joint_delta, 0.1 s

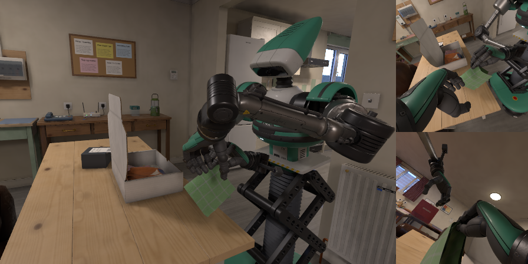R joints 57 9 -93 108 -59 -96 84, 460 114 971, 94 3 -34, 34 2 94, 0, tips 16 42 125, 22 53 127, 6 50 127, -12 47 121, -28 49 109. L joints 90 43 -64 62 118 -103 -52, 530 229 1010, -34 -4 -94, -9 100 -1, 42, tips 15 -19 124, 21 -75 125, 4 -75 125, -13 -76 121, -27 -78 109. Torso joints 220. Base. Camera 806 636 1205, -47 -86 -21, -88 48 3

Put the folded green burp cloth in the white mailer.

R503499484478461499523500t504541478i497475488m499487493r500500500l500500500 L500500500500500500500501t500500500i500500500m500500500r500500500l500500500 B500500500
